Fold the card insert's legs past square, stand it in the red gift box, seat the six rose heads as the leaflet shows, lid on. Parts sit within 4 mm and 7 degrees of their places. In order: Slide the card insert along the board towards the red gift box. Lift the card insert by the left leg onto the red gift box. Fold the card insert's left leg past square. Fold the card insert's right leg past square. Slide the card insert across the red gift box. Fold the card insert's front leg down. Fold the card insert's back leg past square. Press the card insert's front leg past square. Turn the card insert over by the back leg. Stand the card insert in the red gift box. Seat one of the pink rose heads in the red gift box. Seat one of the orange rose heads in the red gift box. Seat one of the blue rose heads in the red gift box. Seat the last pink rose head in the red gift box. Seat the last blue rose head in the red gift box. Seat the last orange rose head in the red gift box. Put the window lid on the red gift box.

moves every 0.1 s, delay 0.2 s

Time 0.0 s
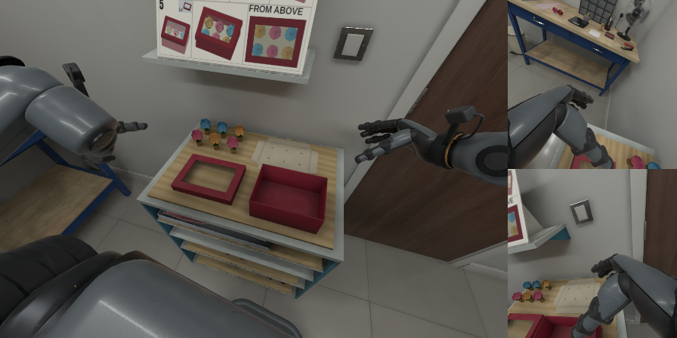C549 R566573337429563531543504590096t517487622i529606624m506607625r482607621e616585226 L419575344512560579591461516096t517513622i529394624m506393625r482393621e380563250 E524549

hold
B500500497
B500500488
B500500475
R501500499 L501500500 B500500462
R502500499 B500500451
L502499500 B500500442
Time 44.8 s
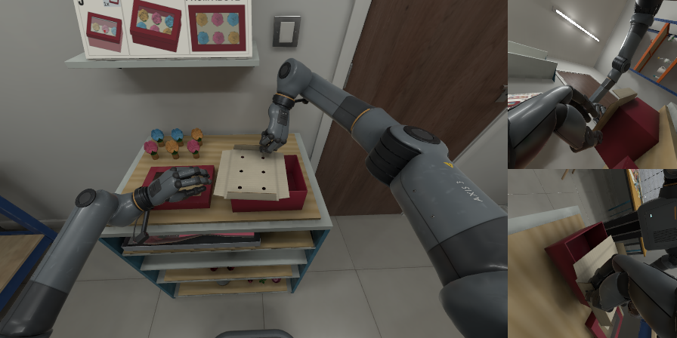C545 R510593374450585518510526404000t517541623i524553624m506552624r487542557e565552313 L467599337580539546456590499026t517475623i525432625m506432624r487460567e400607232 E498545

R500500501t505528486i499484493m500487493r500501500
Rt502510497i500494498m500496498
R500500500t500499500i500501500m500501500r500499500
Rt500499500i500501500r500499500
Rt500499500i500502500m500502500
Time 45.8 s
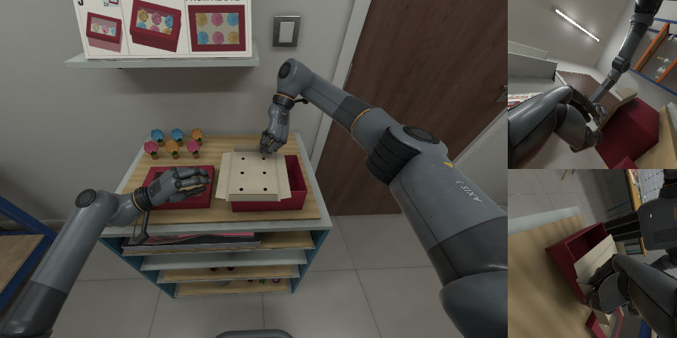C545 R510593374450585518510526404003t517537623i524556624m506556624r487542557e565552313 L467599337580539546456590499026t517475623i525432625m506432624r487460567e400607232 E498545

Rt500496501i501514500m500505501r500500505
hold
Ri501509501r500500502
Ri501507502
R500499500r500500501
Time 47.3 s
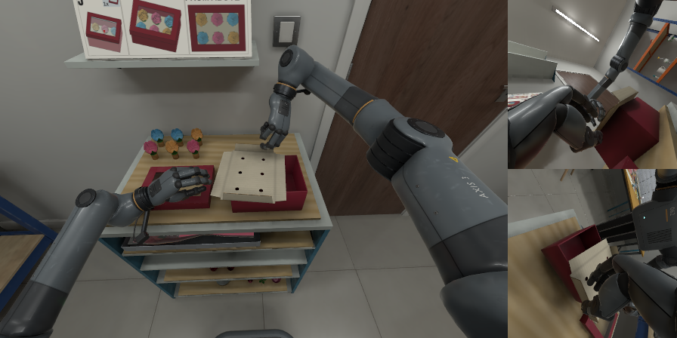C545 R510586374450585517509525404028t517524624i526569625m506569625r487541567e565548314 L467599337580539545456590499025t517474623i525433625m506432624r487460567e400607232 E498545

R517500490489512509500 L519500512t500497500i500505500m500505500
R519501487489512509500 L511500503i500505500m500505500
R518501486489512509500 Lt500497500i500505500m500505500
R518502488489512509500 Lt500497500i500505500m500505500
R519503488489512509500 Lt500496500i500505500m500505500
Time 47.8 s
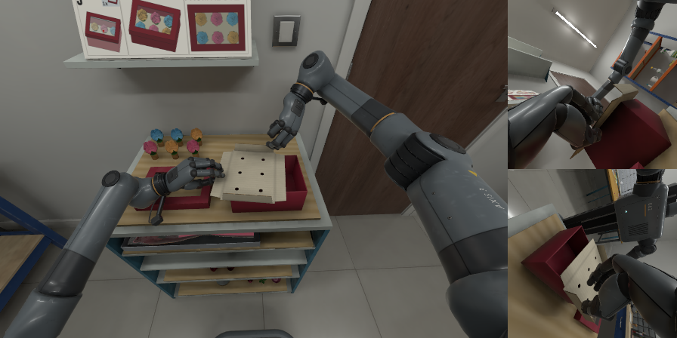C545 R516584370441580514487508401028t517524624i526569625m506569625r487541567e576555310 L476599344585540535457590504013t517469623i525440625m506440624r487460567e403608246 E498545

R519502488490512509500 Lt500496500i499506500m500505500
R519502487490512509500 L500499500501500502500t500496500m500505500
R518502487489511509500 L501497499501500508500t501494498i500504498m500503498
R518503487489511509500 L502495499501500514500t502479492i499511495m500508495r500500498
R518502488490512509500 L502494500502500517500t505466483i499518491m500513491r500500497
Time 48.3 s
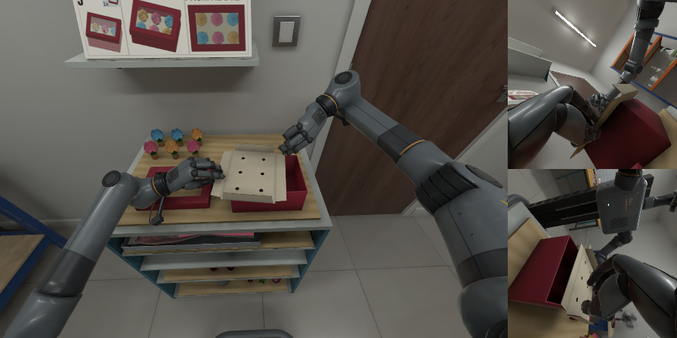C545 R526584363432572514465485407028t517524624i526569625m506569625r487541567e591565301 L476599344584540535456589504003t517466624i524446626m506447625r487460567e403608246 E498545

R519502488490512509500 L502493500502500518500t505465481i498521489m500514491e475474510
R518502487489512509500 L503494499501500518500t505465481i498522489m500516490r500500497
R518503487489512509500 L503495500501500519500r500500497
R518503488490512509500 L504495500502500519500
R518503488490512509500 L505495499502500519500r500500497
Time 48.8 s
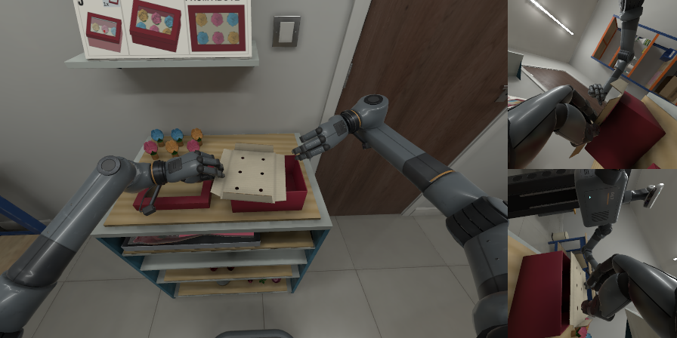C545 R534585357425564516452464420028t517524624i526569625m506569625r487541567e604573288 L476597344571560537434575506000t517462622i524447624m506449623r487460564e392597251 E498545

R518502487489512509500 L505495499501500518500
R518502487489511509500 L505495499501500518500
R518503487490511509500 L505496499501500518500r500499498
R518504487490512509500 L505496499502500519500
R516505488490512509500 L505497499502500519500
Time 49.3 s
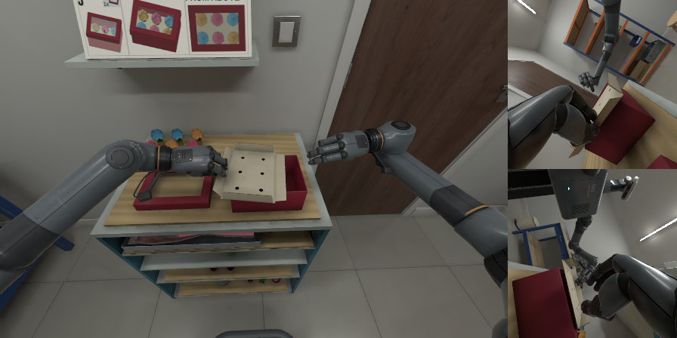C545 R545586350419555522443439444028t517524624i526569625m506569625r487541567e613579272 L477595344545581538411546508000t517462622i524448625m506450623r487460560e384582259 E498545

R513507488490512509500 L506497499501500518500t506466482r500499498
R510510489490512509500e503513467 L506497499501500518500
R507513489489512509500 L506498500501499516500
R504517490489512509500 L512499500501498505500
R502519490490512508500 L518500500500498493500
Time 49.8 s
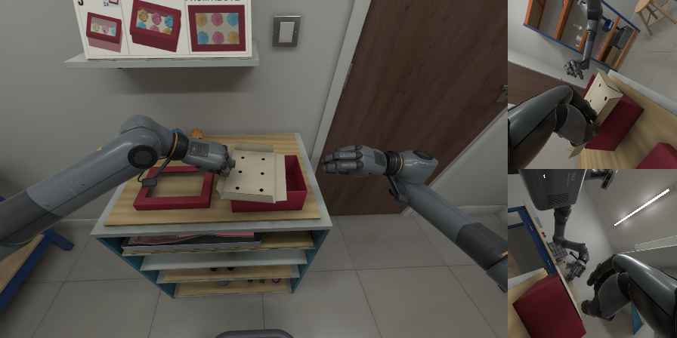C545 R553589344417546532445422470028t517524624i526569625m506569625r487541567e618584254 L479594344516590541401513509000t517462622i524448625m506450623r487458557e385571270 E498545

R500519491490511508500 L520501500499498485500
R500518492491511508500 L519501501499497482500
R499512494494507505500 L519501501499497483500
R500505498498503502500 L520501500500497486500
R500501500 L522501500500497492500
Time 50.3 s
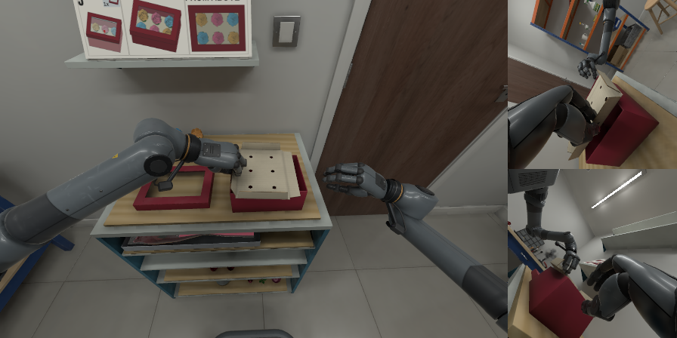C545 R554597340418541540453412495028t517524624i526569625m506569625r487541567e616591238 L487594344522589541402521505000t517461622i524448625m506450623r487458556e388576271 E498545

L521501500500498497500
L514500500
L507500500500499500500
hold
hold
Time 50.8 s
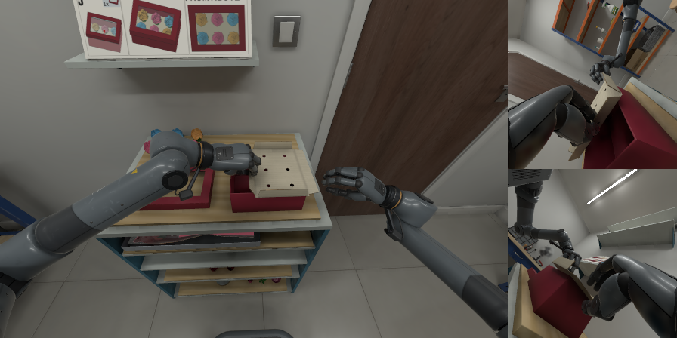C545 R554600339419540543456410500028t517524624i526569625m506569625r487541567e615592236 L499594344534584542407538501000t517461622i524447625m506450623r487458556e392583272 E498545

hold
R485495517500496500500t500503500i500498500m500497500 Lt505468483r500499500
R471492531500493500500t500505500i500496500m500495500
R471493527i500496500m500495500
R480498514t500505500i500495500m500495500
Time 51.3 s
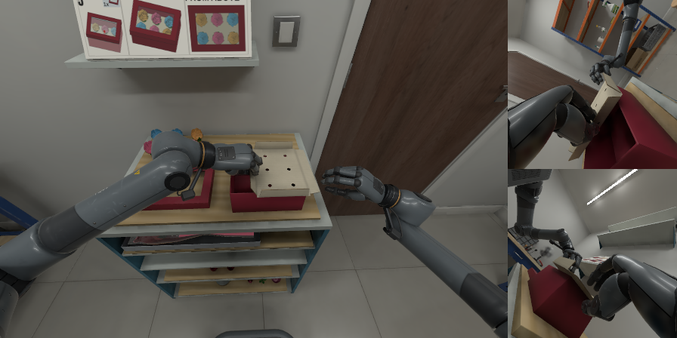C544 R551599342418540541456410499027t517525624i525569624m506568625r487541567e615592241 L499594344534584543407538500000t517461622i524447625m506450623r487458556e392584273 E498545

R490499504t500505500i500495500m500495500
Rt500505500i500495500m500495500
Rt500505500i500495500m500494500
Rt500505500i500495500m500494500
Rt500505500i500495500m500494500
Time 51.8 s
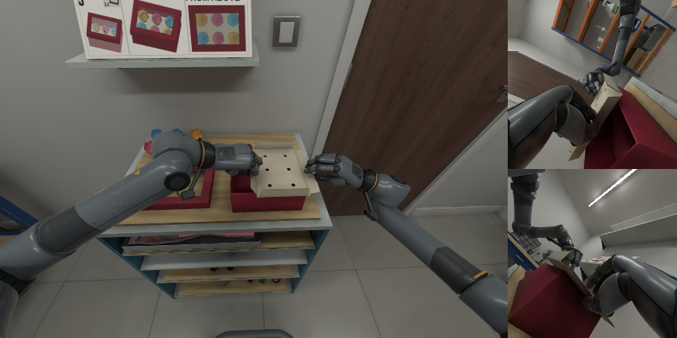C545 R542597349416540537456410498014t517532624i525562625m506561625r487541567e612594251 L499594344534584543407538500000t517461622i524448625m506450623r486457556e393584273 E498545

R500499499500500499500t500505500i500495500m500494500
R499497500501500493500t500500499i499495500
R498496500501500486500t501509497i500496498m500497498
R498494500501500482500t503525490i499490495m500491494r500500497
R498494500501500482500t505538481i499484492m500486490
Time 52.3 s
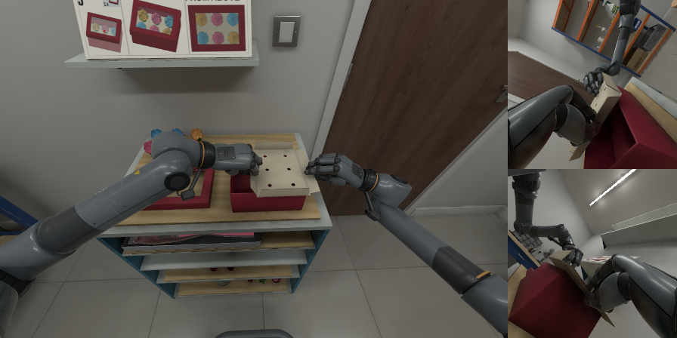C545 R542597349417541537455411498002t517536624i524556625m506553625r487541567e613592250 L499594344534584542407538500000t517461622i524448625m506450623r486457556e393584272 E498545

R498494500501500482500t506539479i498481491m500483489r500500497
R497495500501499481500i498480491m500481488r500500497 L500500500500500501500
R497495500501499481500t506535480r500500497 L501500500500500504500
R497495500501500482500t506535480 L501499500499499507500
R496495499501500482500r500500497 L502499500499498508500t506468483i498522488
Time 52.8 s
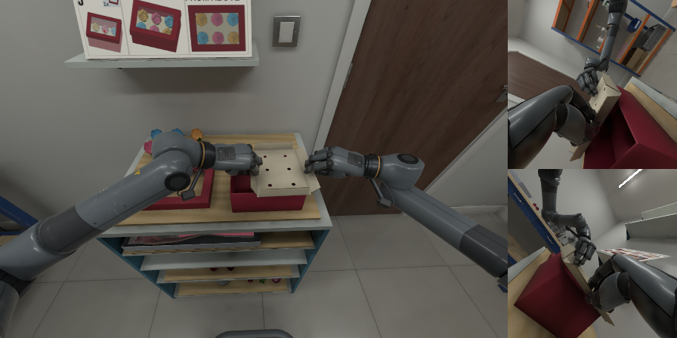C545 R541595349434564539429430496000t516540623i524555624m506553624r487541564e621578254 L499594344534584542407537500000t517461622i524447625m506450623r486457556e393584272 E498545

R496495499501500481500 L502500499499498509500
R496496500501500481500 L501499499499499509500
R496496500501500482500r500501498 L501499500499499509500
R496496500501500481500 L501500500499498509500
R496497499501500481500 L501500500499498508500
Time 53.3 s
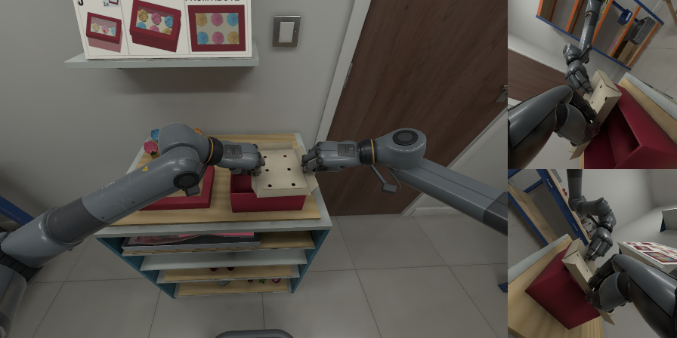C545 R540594349461583540408460494000t516541623i524555624m506553625r487541559e625561259 L500594344521588542403524497000t517461622i524448625m506450623r486457556e395581278 E498545

R496497499501500482500r500501499 L501500500499499508500
R496497500501500483500 L500500500499499508500
R498498501500501489500 L500501500499499506500
R500499500500501495500
R501500500500500498500
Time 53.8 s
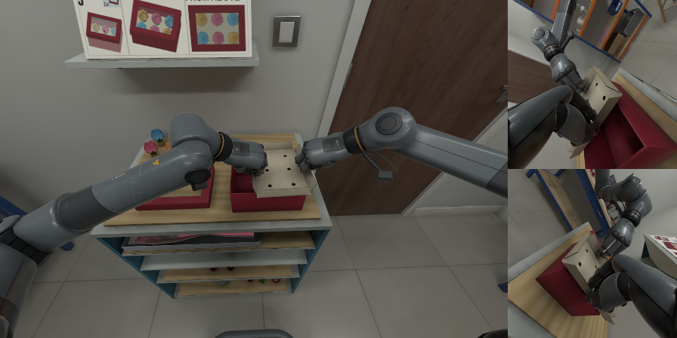C545 R538592349490590542401492493000t516541623i524555624m506553625r487542557e623549267 L500594344507591541401510495000t517461622i524448625m506450623r486457556e398577284 E498545

hold
hold
R499501500499500505500t505527487i499485493m500484491 L499500501500499501500
R497502499499500511500t502510496i500495498m500494497 L501500501
R495501499499500515500t500499500i500501500m500501500 L503499500500500502500
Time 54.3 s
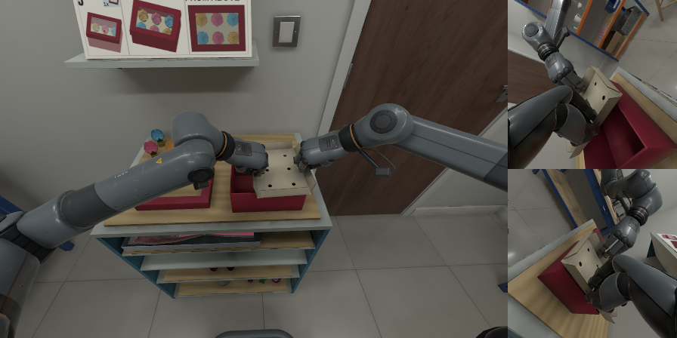C545 R538592349494590542400496494000t516541623i524555624m506553625r486542557e623548268 L500594344505591541400508495000t517461622i524448625m506450623r486457556e399577285 E498545

R493499499499500516500t500499500i500502500m500502500 L505499499
R491497499499500517500t500500499i500504500m500503500 L505499499
R489497499499500517500t501502499m500504501 L505499500499500500500
R488498499499500516500t502502498i501506500m500508500r500499501
R487498498499500515500t503498498i501511500m500512500r500499505
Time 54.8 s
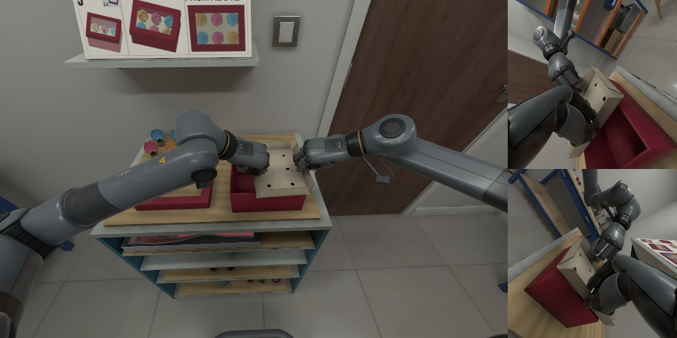C545 R535592349471587541404471494007t515532624i524556624m506554624r486542557e624555264 L501594344502591541400505494000t517461622i524449624m506450623r486457556e400576286 E498545

R487499498t504497498i501510501m500511500r500498506
R486501498r500498506
R488504498500499499500t505504498r500499505
R490506498500499496500t505508499
R492509498500499493500t506511499
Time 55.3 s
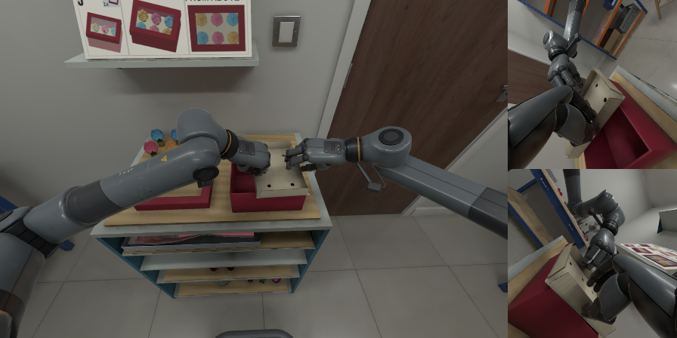C545 R530591348456581540411454495033t514518623i525567625m506567625r487540563e623563263 L501594344502592540400505494000t516462622i524449624m506450623r486457556e400576287 E498545

R494511498500499493500t506514500r500500501
R495510499499499496500t507515500
Rt508516499 Li498519490m500517489
R495508500t509516499
Rt509517498
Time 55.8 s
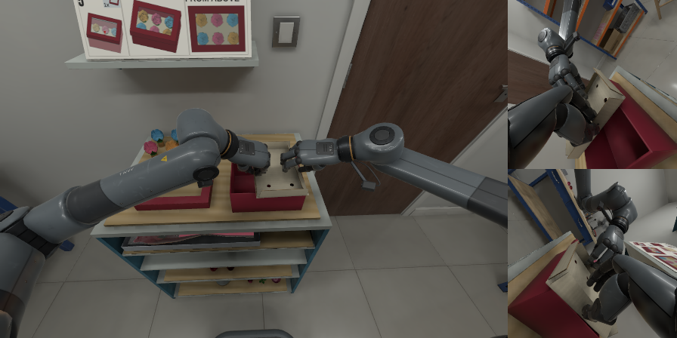C544 R529592349466584542406465494033t513518623i525568625m506568625r487540566e623559266 L501594345502591540400505494000t516462622i524450624m506450623r486457556e400576287 E498545

Rt510518498
Rt510518497
Rt511519497
R493508499
R494505499499499500500t511520496
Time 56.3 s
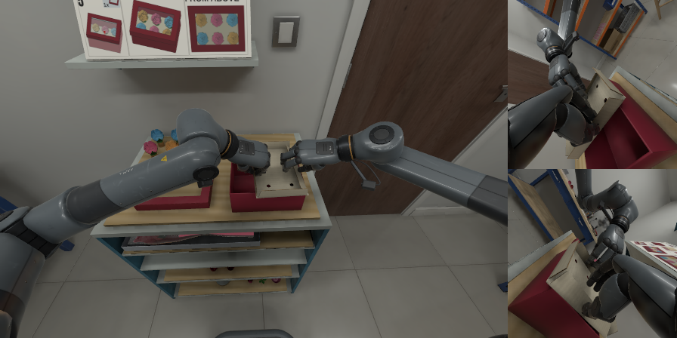C544 R529592349467585542406466495031t514521624i525568625m506568625r487540566e623558267 L501594345501591540400504494000t516462622i524450624m506450623r486457556e400576287 E498545

R496499499499499496500t511520496
R501495499499499493500t510520496
R508495499499499491500t508516496 L503499500
R514500499499500490500t504508497
R517506500500500489500t501502499
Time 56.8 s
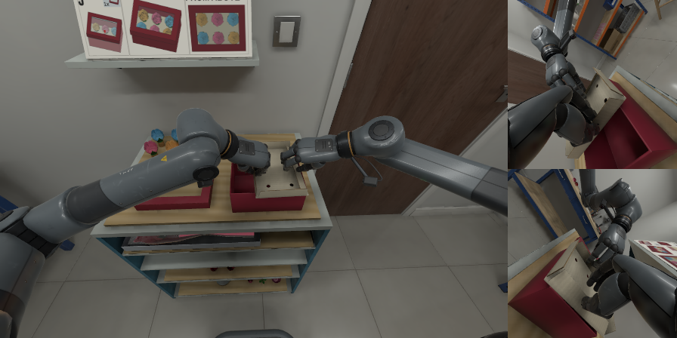C545 R530591348473587542404473494019t522533623i525568625m506568625r487540566e623554267 L501594344502592540400505494000t516462622i524450624m506450623r486457556e401576287 E498545

R515509500500500490500t499497501
R508505501t497493502 L500500500500500500500
Rt496491502
R500500500t495491502
Rt495491502
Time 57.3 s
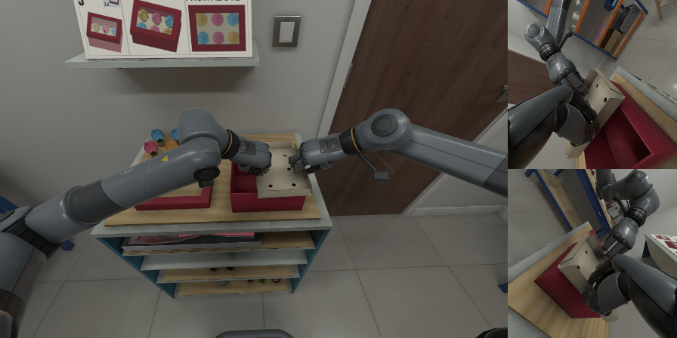C545 R537593348488590542401489494014t524537621i525568625m506568625r487540566e623548267 L502594344502591540400505494000t516462622i524449624m506450623r486457556e401576287 E498545

Rt496494501
hold
hold
Rt499501500i500498500m500499500
Rt500505500i499494500m500495500
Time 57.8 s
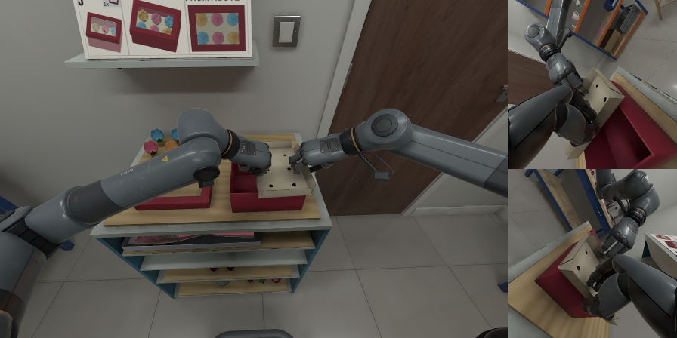C545 R537593348488590541401489495026t517526623i525568625m506568625r487540566e623548267 L502594344502591540400505494000t517462622i524449624m506450623r486457556e401576287 E498545

Rt500505500
Rt500505500i499494500m500494500
Rt500504500i499494500m500494500
Rt500504500i499494500m500494500
Rt500504500i499493500m500494500
Rt500499500i499493500m500494500
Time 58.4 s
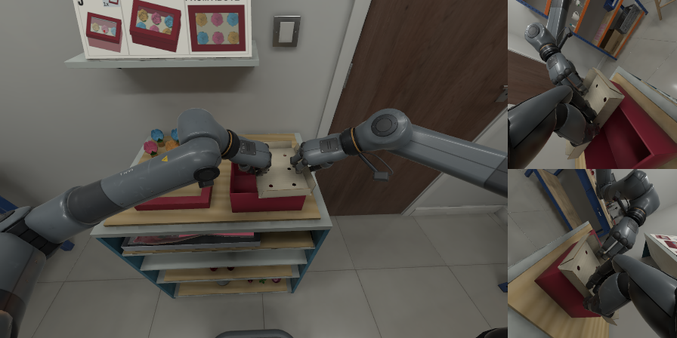C545 R537593348488590541401489495013t517532624i525561625m506561625r487540566e623548267 L502594344502591540400505494000t517462622i524449624m506450623r486457556e401576287 E498545

Rm500494500
Rt500505498i500496498m500498498
Rt502520494i499490496m500493496r500501498
Rt504533486i499485492m500488492r500500497
Rt506538481i498481490m500484491
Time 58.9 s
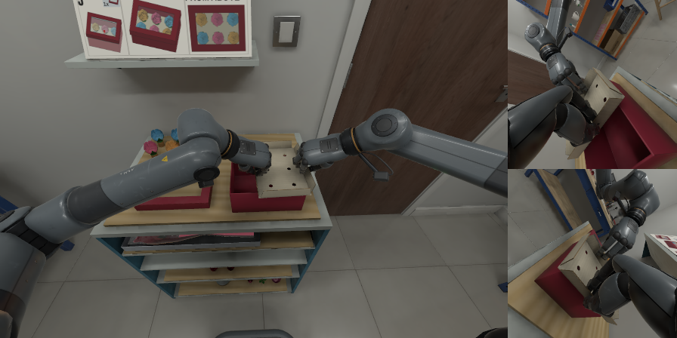C545 R537593348488590541401489495005t517532624i524552625m506553625r487540566e623548267 L502594344502591540400505494000t517462622i524449624m506450623r486457556e401576287 E498545

Ri498480489m500484490r500500497
Rt506535481r500500497
hold
Rr500500497
Lt505473488i499516492m500514491
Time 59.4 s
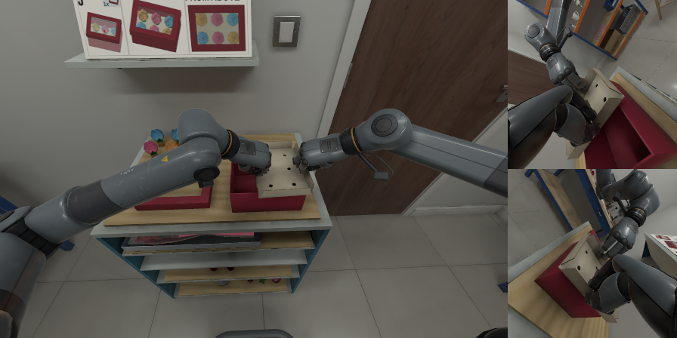C545 R537593348488590541401489494000t516539622i524550624m506551623r487540562e623548267 L502594344502591540400505494000t517462622i524449624m506450623r486457556e401576287 E498545

R499500500500500499500 L497499500501500496500t502489496i500506497m500505497
R498500500500500498500r500501498 L495497500501500491500t500501500i500499500m500499500
R497500499500500497500 L497497500501500487500t500501500i500499500
R497500499501500497500 L503497500501500485500t500501500i500498500m500498500
R497501499500500498500r500501499 L507498500501500484500t500501499i500498500m500497500
R498500499500500498500 L509498500501500484500t500502499i501493500m500493500r500500501
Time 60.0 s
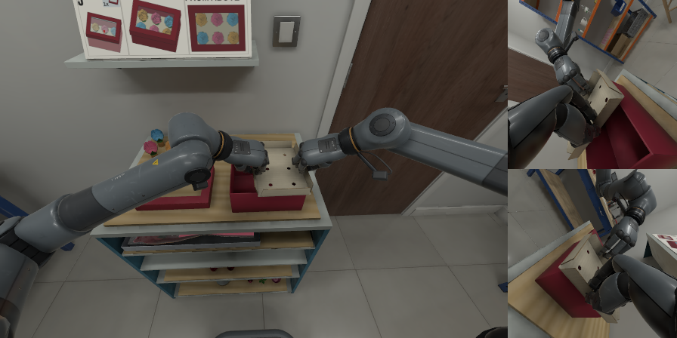C545 R537593348490590542401492494000t516539622i524550624m506551623r487541558e623548268 L501593344513590541402517494000t516465623i524448624m506449623r486457556e398579282 E498545

R498500500 L510498501501500484500t501507499i501487500m500486501r500501505
L511498500501500485500t502507500i501487501m500486502
L511499500501500491500t503505500i501490501r500501505
L512501500r500501505
L511504500499501501500t503495500r500501505
